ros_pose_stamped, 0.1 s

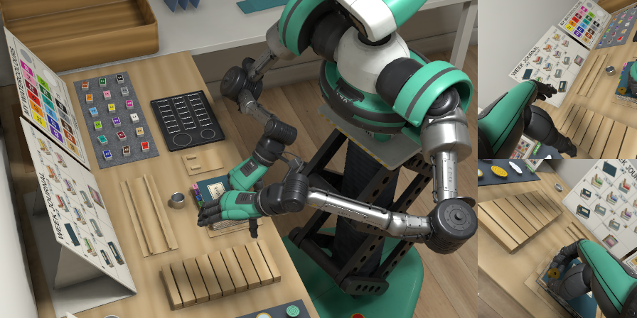R 390 -39 53, 0 0 -100, 99 -11 0, 14, tips 15 32 124, 24 61 125, 6 61 124, -10 43 56, -22 42 51. L 539 90 206, 12 -19 -98, -56 80 -22, 96, tips 15 12 123, 21 -106 124, 4 -106 125, -13 -107 122, -28 -104 102. Base. Camera 1242 1022 1553, -44 -56 -70, -79 61 1
right_pose: {position: {x: 0.3904, y: -0.0388, z: 0.0533}, orientation: {x: 0.744, y: 0.668, z: 0.002, w: 0.001}}
right_gripper: {position: 0.0142}
right_thumb: {thumb_x: 0.0147, thumb_y: 0.0317, thumb_z: 0.1237}
right_index: {index_x: 0.0238, index_y: 0.0611, index_z: 0.1252}
right_middle: {middle_x: 0.0059, middle_y: 0.0606, middle_z: 0.1243}
right_ring: {ring_x: -0.0101, ring_y: 0.0429, ring_z: 0.0559}
right_little: {little_x: -0.0219, little_y: 0.0421, little_z: 0.0508}
left_pose: {position: {x: 0.5392, y: 0.0899, z: 0.2063}, orientation: {x: -0.301, y: 0.947, z: -0.108, w: 0.028}}
left_gripper: {position: 0.0960}
left_thumb: {thumb_x: 0.0151, thumb_y: 0.0120, thumb_z: 0.1231}
left_index: {index_x: 0.0211, index_y: -0.1057, index_z: 0.1242}
left_middle: {middle_x: 0.0040, middle_y: -0.1062, middle_z: 0.1253}
left_ring: {ring_x: -0.0125, ring_y: -0.1069, ring_z: 0.1215}
left_little: {little_x: -0.0281, little_y: -0.1044, little_z: 0.1022}
base: {forward: 0.0000, left: 0.0000, turn_left: 0.000}

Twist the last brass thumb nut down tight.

right_pose: {position: {x: 0.3902, y: -0.0396, z: 0.0534}, orientation: {x: 0.743, y: 0.669, z: -0.001, w: 0.002}}
right_gripper: {position: 0.0000}
right_thumb: {thumb_x: 0.0161, thumb_y: 0.0412, thumb_z: 0.1212}
right_index: {index_x: 0.0223, index_y: 0.0555, index_z: 0.1232}
right_middle: {middle_x: 0.0059, middle_y: 0.0582, middle_z: 0.1227}
right_ring: {ring_x: -0.0102, ring_y: 0.0432, ring_z: 0.0558}
right_little: {little_x: -0.0215, little_y: 0.0421, little_z: 0.0507}
left_pose: {position: {x: 0.5392, y: 0.0900, z: 0.2064}, orientation: {x: -0.301, y: 0.947, z: -0.108, w: 0.028}}
base: {forward: 0.0000, left: 0.0001, turn_left: 0.000}
